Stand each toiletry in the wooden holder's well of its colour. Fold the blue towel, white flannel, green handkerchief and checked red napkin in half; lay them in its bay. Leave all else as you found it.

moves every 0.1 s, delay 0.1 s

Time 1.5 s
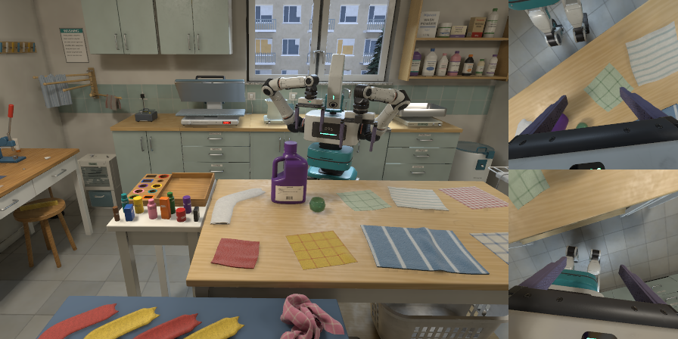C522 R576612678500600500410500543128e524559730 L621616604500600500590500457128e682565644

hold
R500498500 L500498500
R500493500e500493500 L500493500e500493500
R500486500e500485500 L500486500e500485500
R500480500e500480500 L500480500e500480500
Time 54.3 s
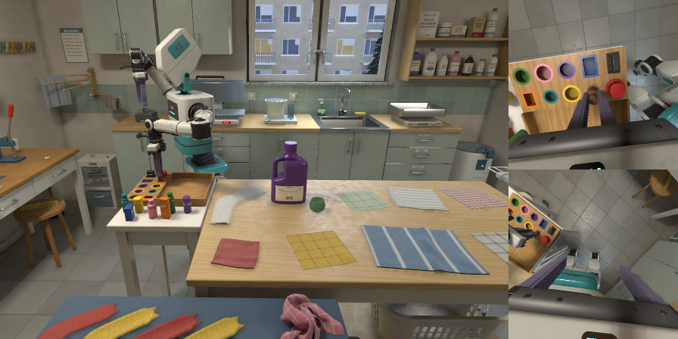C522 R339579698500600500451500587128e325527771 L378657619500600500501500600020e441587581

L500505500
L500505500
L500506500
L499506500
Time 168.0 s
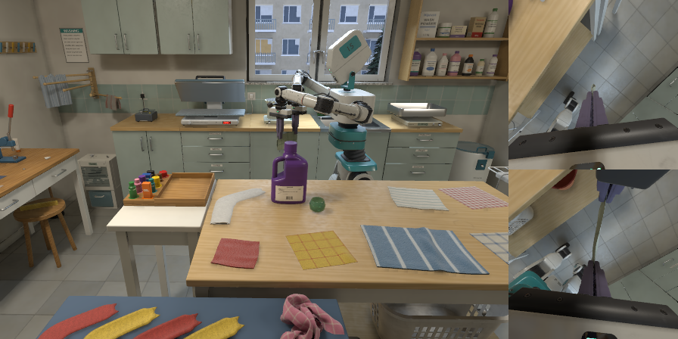C522 R561628719500600500426500567003e576550792 L536628691500600500426500568003e585569634

B535500501
B540500500
B545500500
B550500501
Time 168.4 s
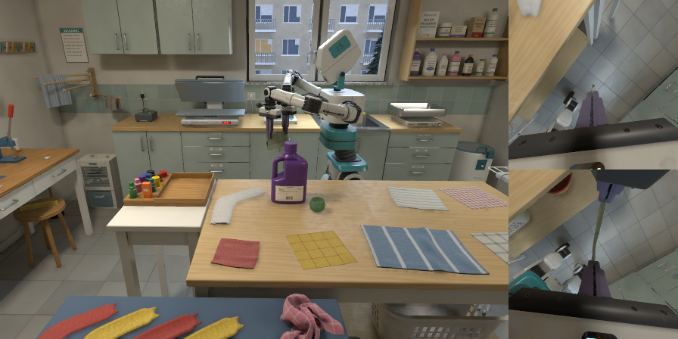C522 R545628718500600500426500567003e561550791 L519629691500600500426500568003e570569634

B555500501
B559500501
B562500501
B565500501
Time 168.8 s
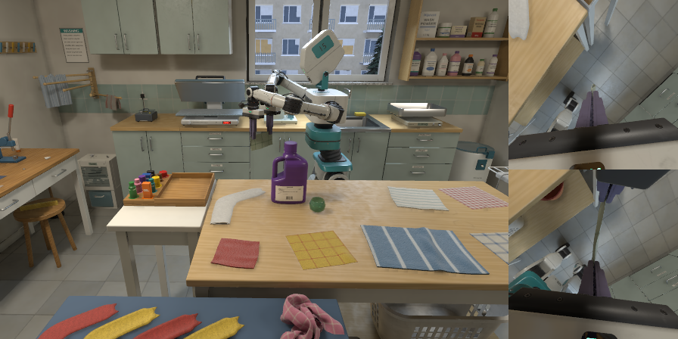C522 R520628717500600500426500567003e537550790 L494629689500600500426500567003e546569633

B567500501
B569500501
B570500501
B571500501
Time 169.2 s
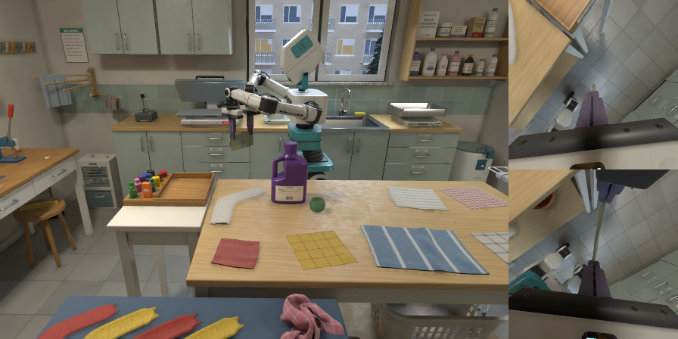C522 R489628715501600500426501567003e507550789 L464629688500600500426500567003e517569631

B571500501
B570500501
B569500501
B568500501
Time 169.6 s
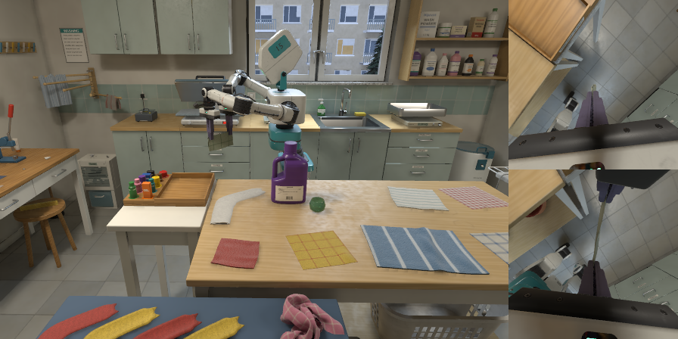C522 R458628714501600500425501567003e475550787 L432629686500600500426500567003e485569630

B566500501
B562500501
B559500500
B555500500
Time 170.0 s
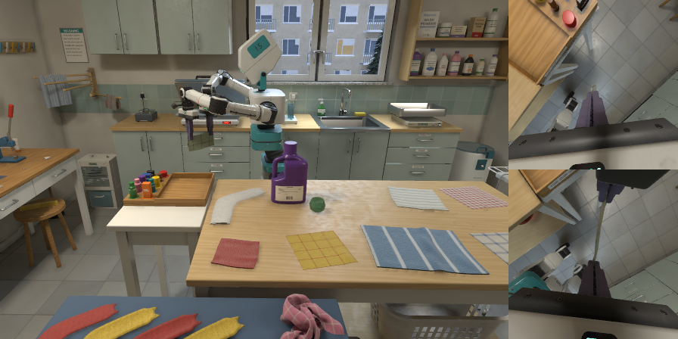C522 R429629712501600500425501566003e445550786 L404629684500600500425500567003e456569628

B551500501
B546500501
B541500501
B536501500
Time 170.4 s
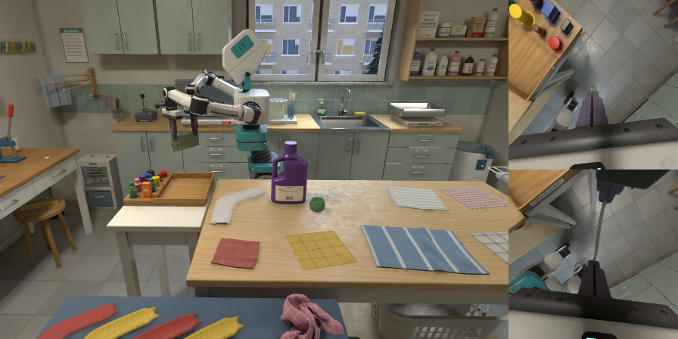C522 R407629711501600500425501566003e422550785 L382629683500600500425500566003e433569627

B530500500
B524500500
B518500501
B512500500
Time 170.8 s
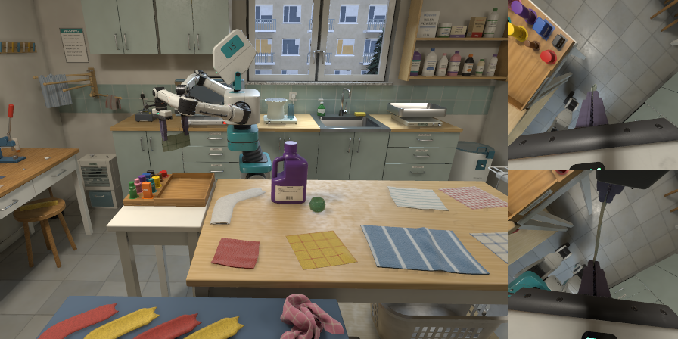C522 R394629710501600500425501566003e408550784 L369629683500600500425500566003e419569626

hold
B501500504
B502500512
B506500521
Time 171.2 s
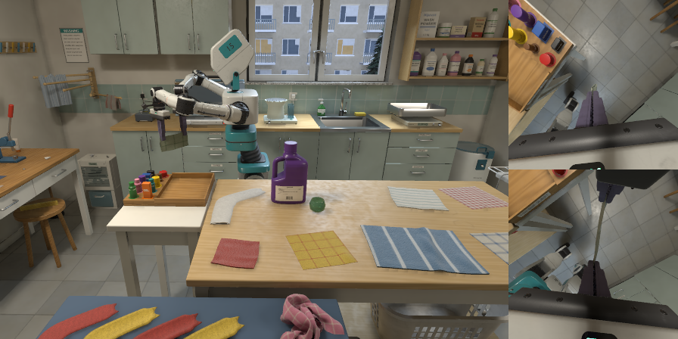C522 R392628709501600500424501565003e405550783 L368629681500600500425500566003e417569626

B509500529
L499501499 B511501538
R501500499 B513501547
L501500498 B514501554
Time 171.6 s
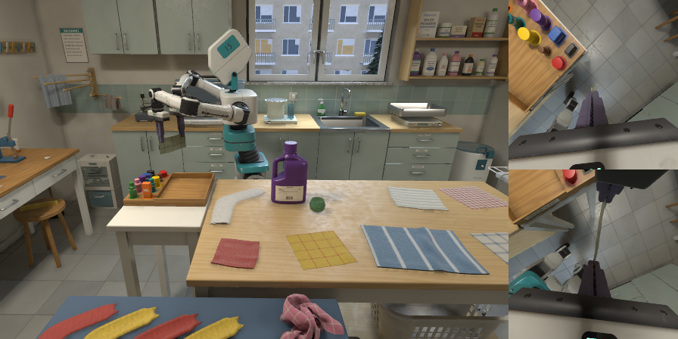C522 R391628699501600500418501558003e397550775 L369629669500600500418500558003e422569619

B516501560
B518501566
B519501571
R500500499500499500500 B520501574
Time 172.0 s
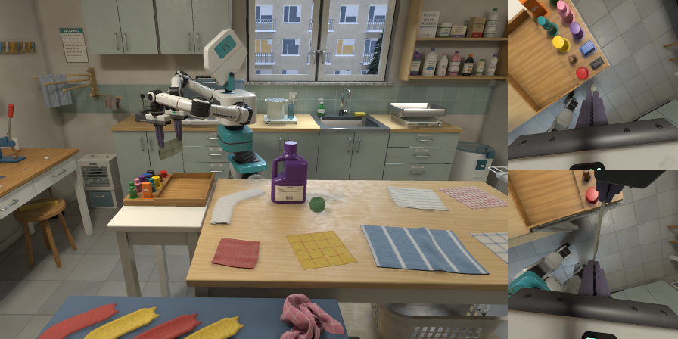C522 R391628680501600500409501541003e383550756 L376629646500600500409500541003e437569608

B520501576
B521501578
B521502579
L500500500500499499500 B521502579
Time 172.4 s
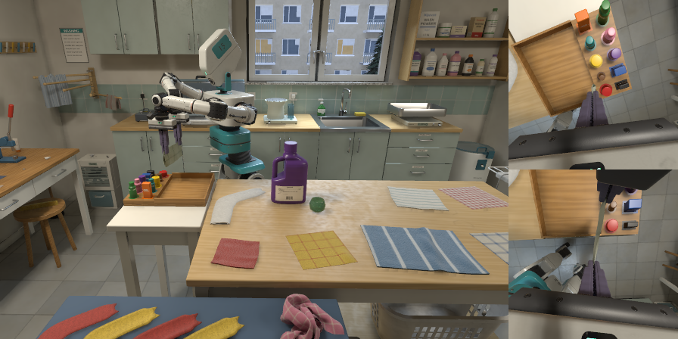C522 R397628656501600500401500517003e370550729 L389629620500600500402500518003e458569598

B520502577
B519501574
B519501569
L500499500499500500500 B518501564
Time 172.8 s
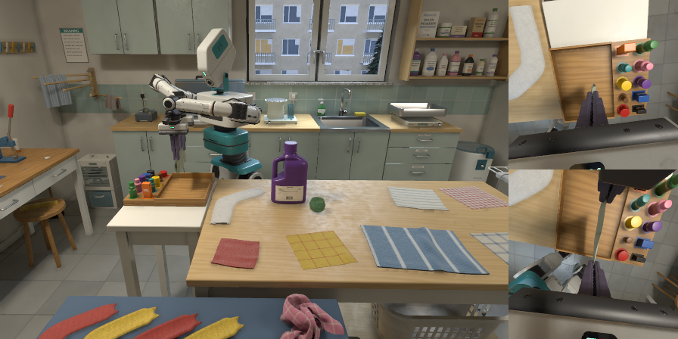C522 R407628635500600500400500493003e365550700 L409629598500600500400500494003e481569593

L500500500 B516501559
B513501553
L500500501500500500500 B512501545
R500500501 B510500537
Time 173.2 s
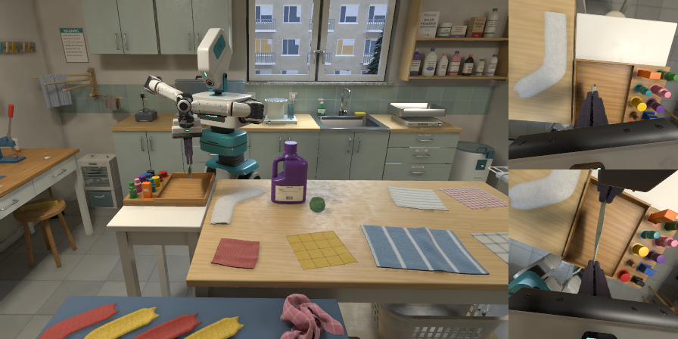C522 R419628622500600501403500476003e365550676 L427629585500600500403500476003e499569593

L499500500 B507500528
B505500519
R499499501 B503500510
L499500500
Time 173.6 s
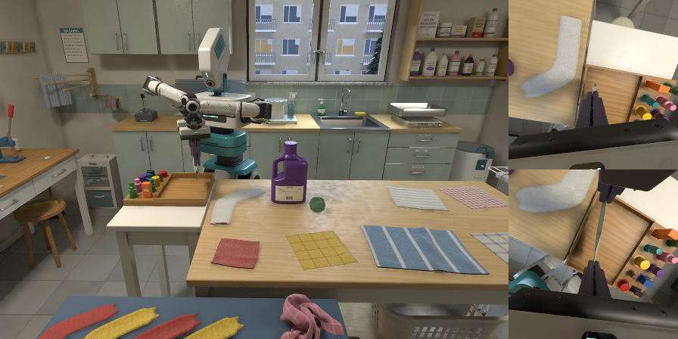C522 R424628616500600500405500468003e367550665 L435629581500600500405500469003e508569594

hold
hold
hold
hold
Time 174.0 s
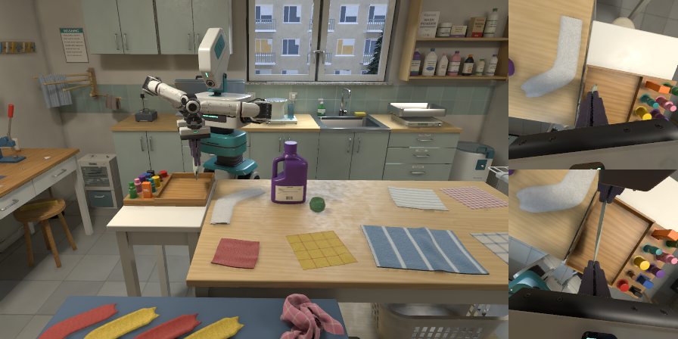C522 R424628616500600500405500468003e367550664 L435629581500600500405500469003e508569594

hold
hold
hold
hold
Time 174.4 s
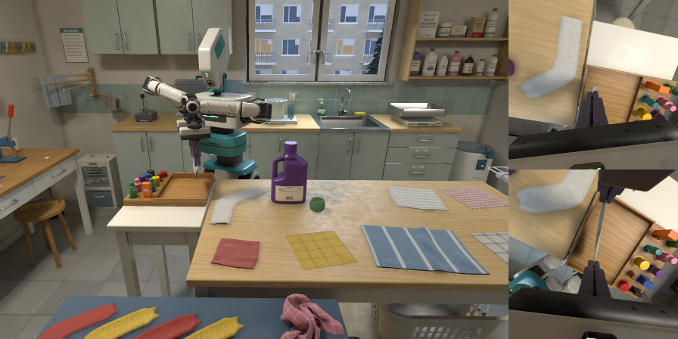C522 R424628616500600500405501468003e367550664 L435629580500600500405500469003e508569594

hold
hold
hold
hold
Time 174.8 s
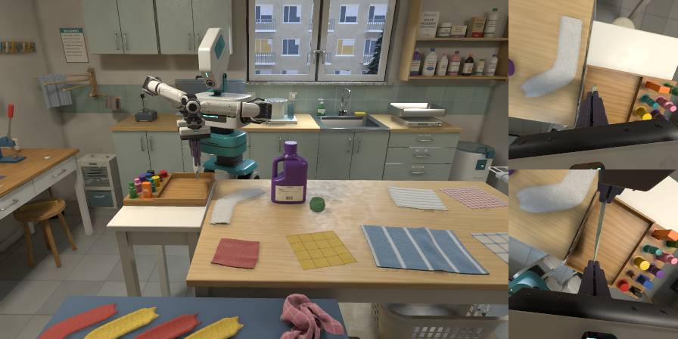C522 R424628616500600500405500468003e367550664 L435629580500600500405500469003e508569594

hold
hold
hold
hold
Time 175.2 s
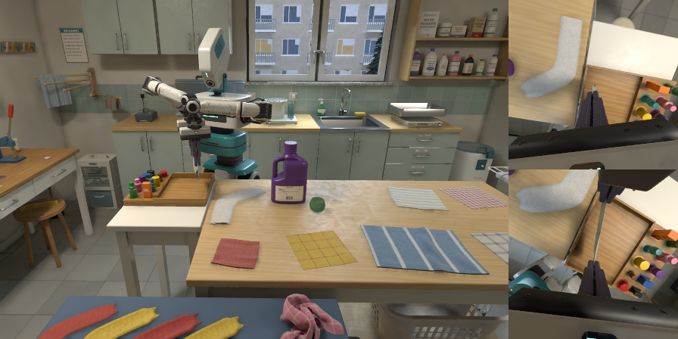C522 R424628616500600500405500468003e367550664 L435629580500600500405500469003e508569594

hold
hold
hold
hold
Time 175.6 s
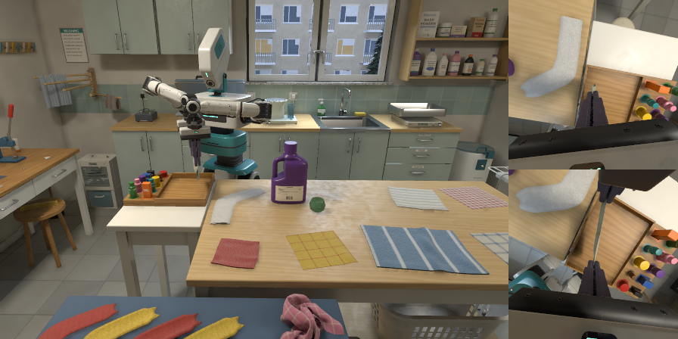C522 R424628616500600500405500468003e367550664 L435629580500600500405500469003e508569594

hold
hold
hold
R497501501500501501500 L495501501500501501500
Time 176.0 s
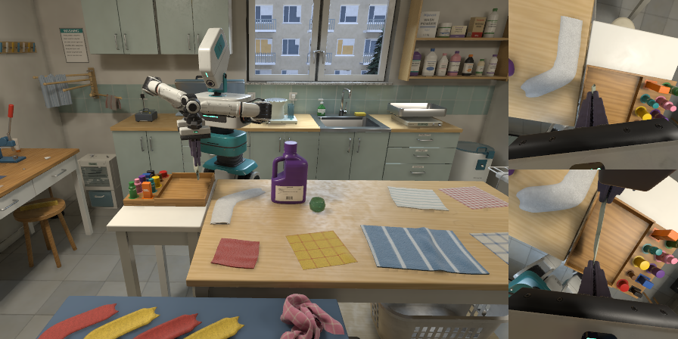C522 R424628616500600500405500468003e367550664 L435629580500600500405500469003e508569594

R492502502500502502500 L489503501500502502500
R487504503499504503500 L482505501499504503500
R483505504499506505500 L475506502499506505500
R480506505499506506500 L472506503499506506500
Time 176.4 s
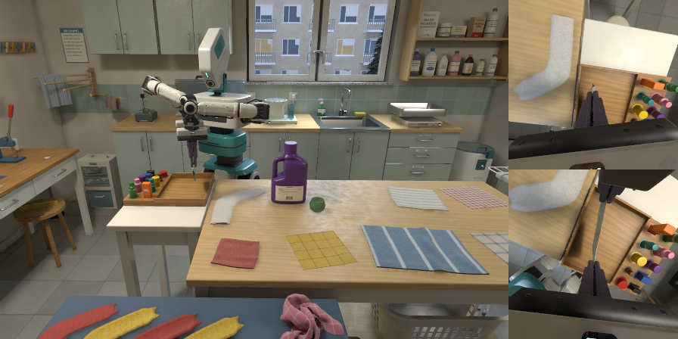C522 R420630617497600500404497473003e366550665 L429630581497600499404497474003e506570594

R479507505499506506500 L471507503499506506500
R479507505499507506500 L470507503499507506500
R479507505500507506500 L470507503499507506500
R481508504500507506500e499495504 L471508503498507506500
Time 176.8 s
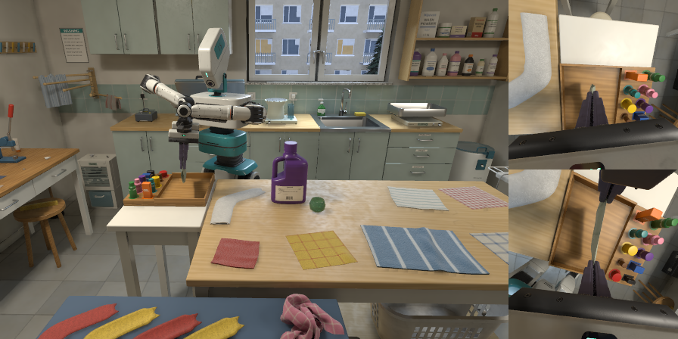C522 R410633619488599499402488483003e363548668 L416633582488599499402488484003e499572594

R482510504499507506500 L473509503498507507500
R484512504499507506500 L476511504499507506500
R486514503499506505500 L479513503499506505500
R489516503500504504500 L483516502500504504500
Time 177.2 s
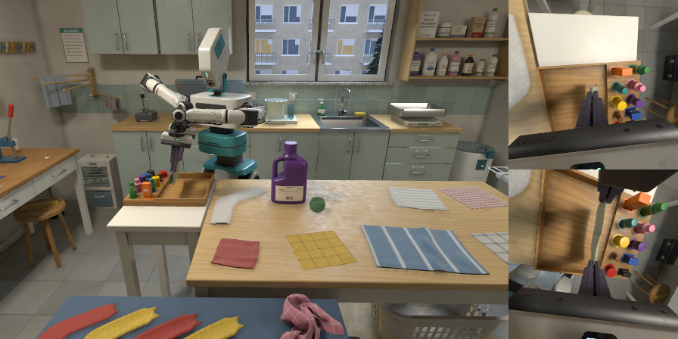C522 R403638621479598500402479494003e363547668 L404638584480598499402480494003e493576593

R492518503500503503500 L487518502500503503500
R495517502500502502500 L491517502500502503500
R497515501500502501500 L495515501500502502500
R499511501 L498511501
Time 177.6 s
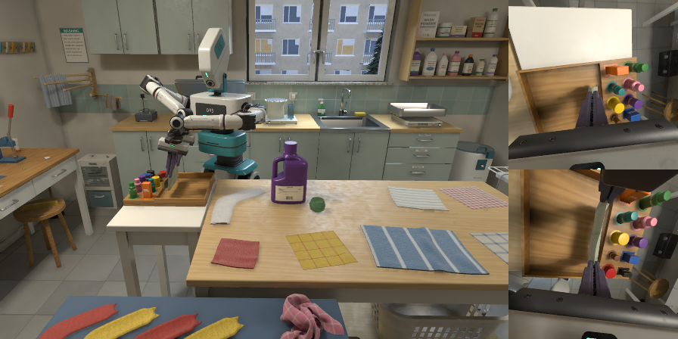C522 R399645622475597500403475498003e363549667 L399645585475597500403475498003e490581593

R500508500500501501500 L498507500500501501500
L499504500
hold
hold
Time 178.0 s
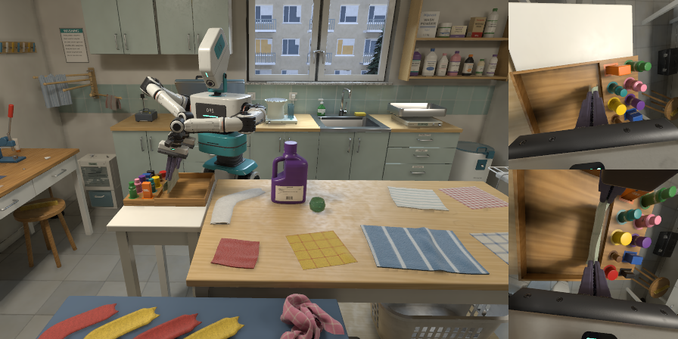C522 R399648622474597501403474499003e364551665 L399648585474597500403474500003e490583593

hold
hold
hold
hold
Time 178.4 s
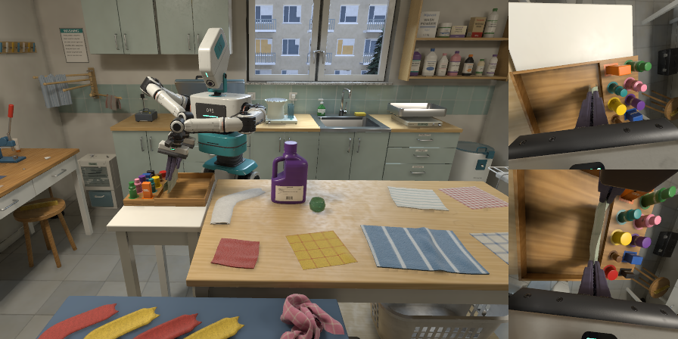C522 R399648622474597501403474499003e364551665 L399648585474597500403474500003e491583593

hold
hold
hold
hold
hold
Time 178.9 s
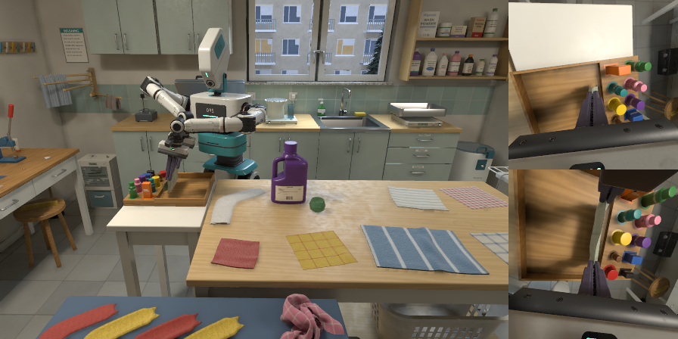C522 R399648622474597501403474499003e364551665 L399648585474597500403474500003e490583593

Re494506500
Re488516498
Re483524497
Re485525497
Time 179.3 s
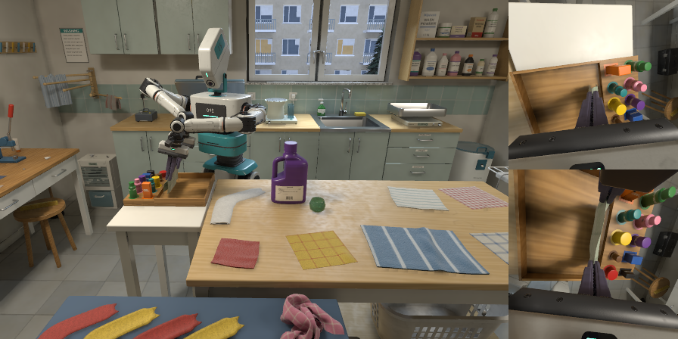C522 R399648622474597501403474499003e362554665 L399648585474597500403474500003e490583593

R500501500500500501500e488523496 L500500500500500501500
R500501501500500502500e491523494 L500501500500500502500
R499503500500500504500 L500503500500500504500
R501503500500500505500 L501502500500500505500
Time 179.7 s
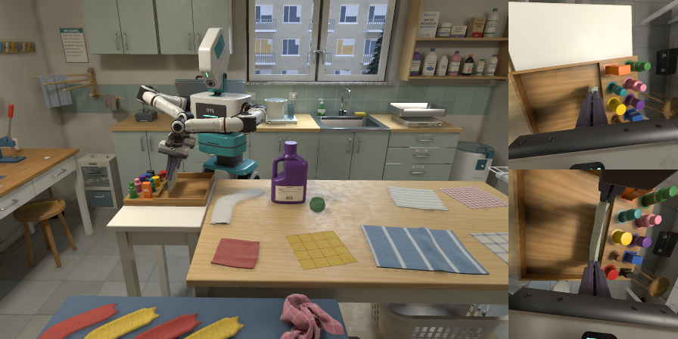C522 R399648622473596501404473499003e358562663 L398649585473596500404473500003e491583593

R501503500500500506500 L501502500500500505500
R500503500500500505500 L500503500500500505500
R500503500500500505500 L500503500500500505500
R500503500500500505500 L500503500500500506500
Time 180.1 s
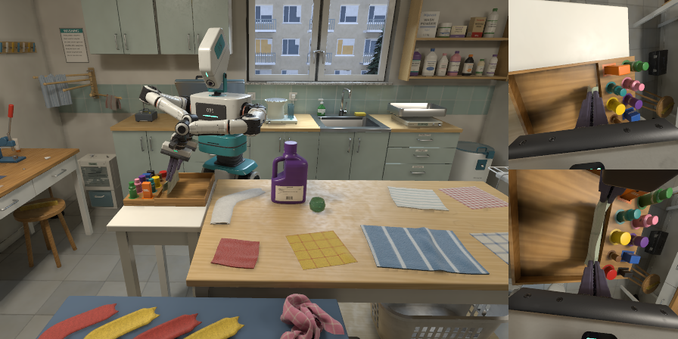C522 R399649622466594501406466499003e363562661 L399650585466594500406466500003e496585592

R500502500500500505500 L501503500500500506500
R500503501500500505500 L501503500500500505500
R501503501500500505500 L500503500500500505500
R501503500500500505500 L500503500500500505500
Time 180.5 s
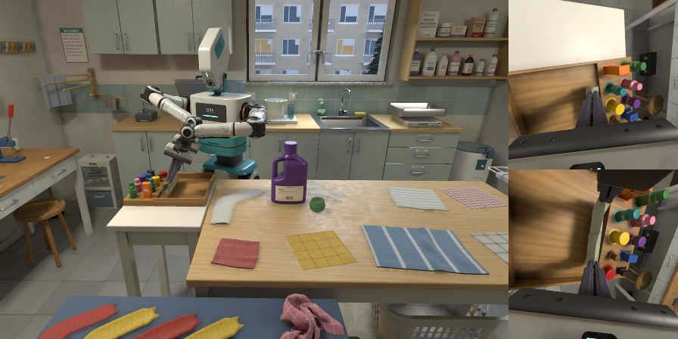C522 R399651622459591501409459499003e367562658 L399651585458591500409458500003e502588592

R502504500500500506500 L502503500500500505500
R503505500500500505500 L503504500500500505500
R505505500500500503500 L505505500500500504500
R506506500 L506506500
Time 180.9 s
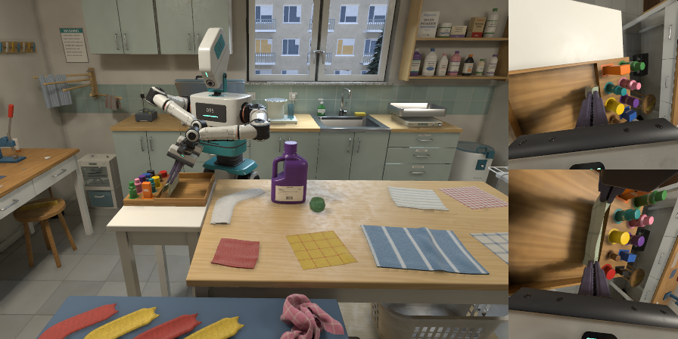C522 R400653622452587501413452499003e373563656 L400653585451587500413451499003e507591592

R507507500 L507508500
R508507500e505509496 L508508500
R509508500e506511495 L509508500
R510508500e508509495 L510508500
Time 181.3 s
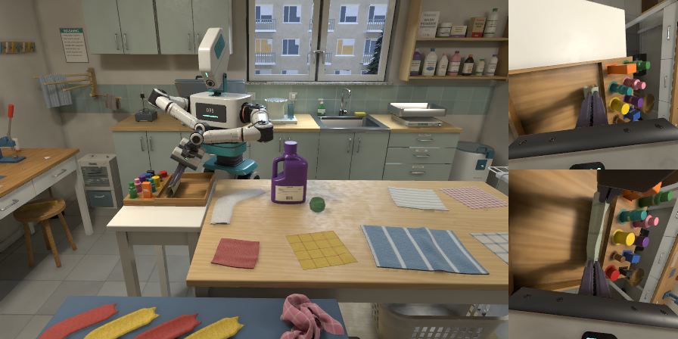C522 R403655622451587501413451499003e376566654 L403656585450587500413450500003e511593592

R510508500 L510508500
R510508500 L510508500
R509508500 L510509499
R509508500 L509508500
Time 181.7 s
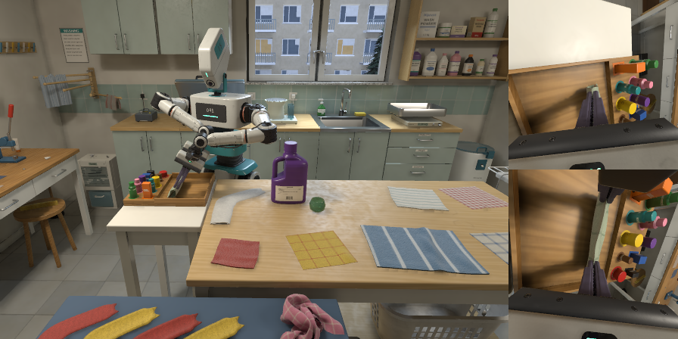C522 R408659622451587501413451499003e380569652 L407659585450587500413450499003e515594593

R510508500 L509508500
R510508500 L510508499
R510508500 L510508500
R509508500 L510508500
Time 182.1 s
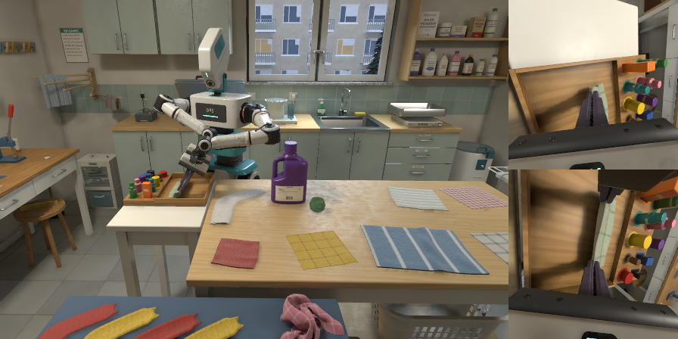C522 R412663622451587501413451499003e384572651 L411663585450587500413450500003e519596594

R510508500 L510508500e509500502
R510508500e508511497 L509508499e508499502
R509506500e505514497 L508506499
R506505500e502512498 L506505500
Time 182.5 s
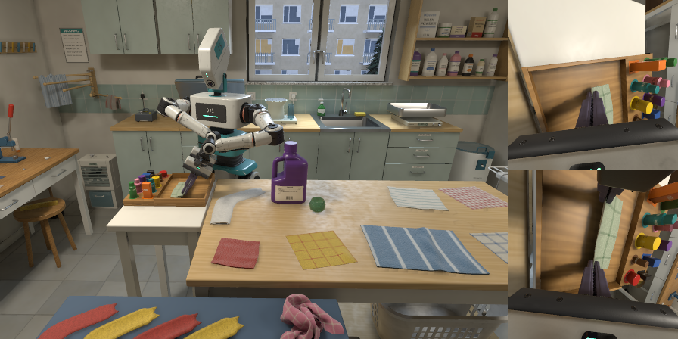C522 R416666622451587501413451499003e387576649 L416667585450587500413450499003e523596595

R503503500e500508499 L504503500
hold
hold
R500500500
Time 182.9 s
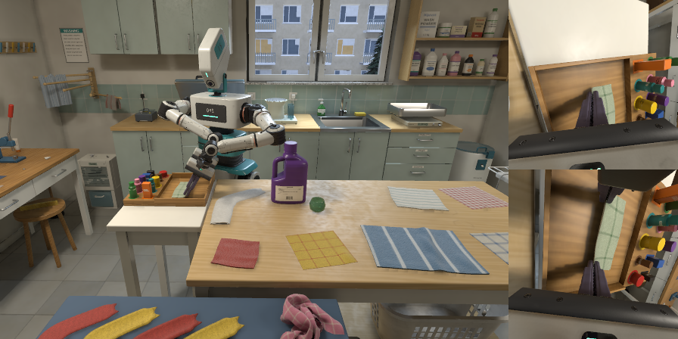C522 R418668622451587501413451499003e388579649 L418668585450587500413450500003e525597595

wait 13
R500499500500500501513 L501500500500500500513
R501499500 L501499500
R501499500 L501498500
R501499500
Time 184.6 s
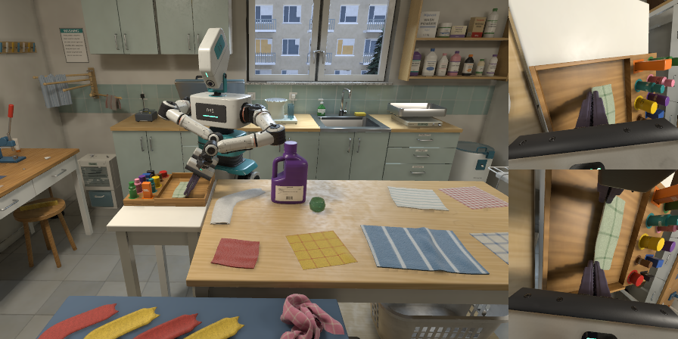C522 R418667622450587501413450499003e388579649 L418668585450587500413450500003e525596595

L500499500
R500499500
hold
hold
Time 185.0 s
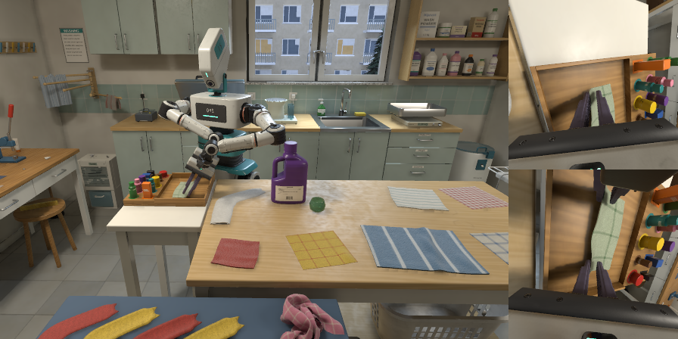C522 R419667622450587501413450499016e389579649 L418667585450587500413450500016e525596595

hold
R502498500500500498500 L502498500500500498500
R504494500500500496500 L505494500500500497500
R507490500500500494500 L507490500500500495500
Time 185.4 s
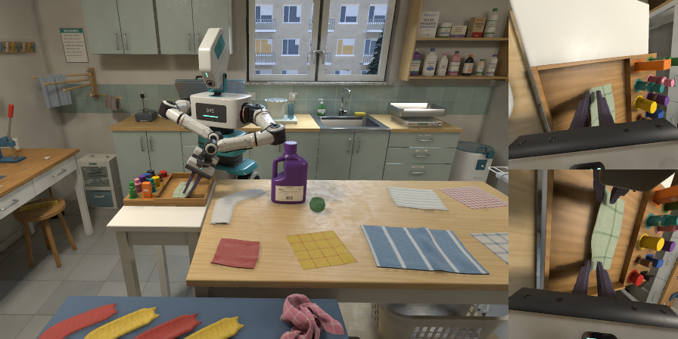C522 R419666622452588501412452499016e388579649 L419667585452588500412452500016e525596595

R509487500500500493500 L509487500500500492500
R508485500500500492500 L508485500500500491500
R506484499500500491500 L507484499500500491500
R505484499500500490500 L505483499500500491500
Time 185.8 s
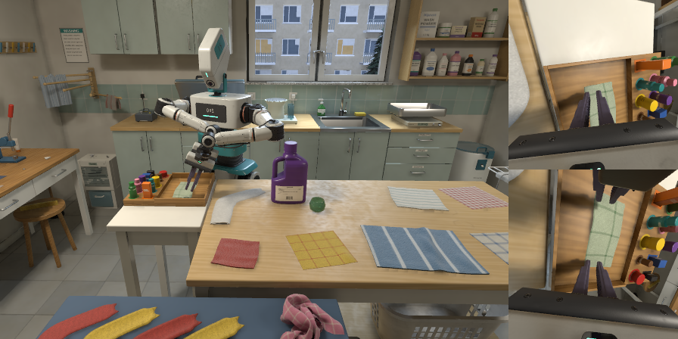C522 R423660622462593501407462499016e383576650 L422661585462592500408462499016e523591594

R504483499500500490500 L503483499500500490500
R502483499500500491500 L502483499500500490500
R501483499500500492500 L502483499500500491500
R501482498500499492500 L503482498500499491500
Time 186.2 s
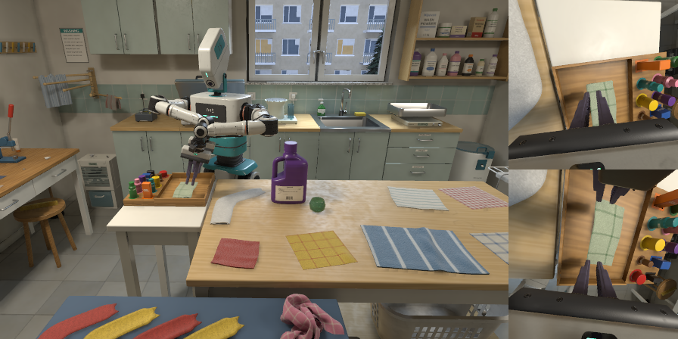C522 R424653622476597500403476499016e375573653 L424653584476597500403476500016e516585593

R500480498500498492504 L503481497500498492504
R498480497500497493500 L502480497500497494500
R498479497501496494512 L502479497500496494512
R497478496501496495500 L503478496500496494500
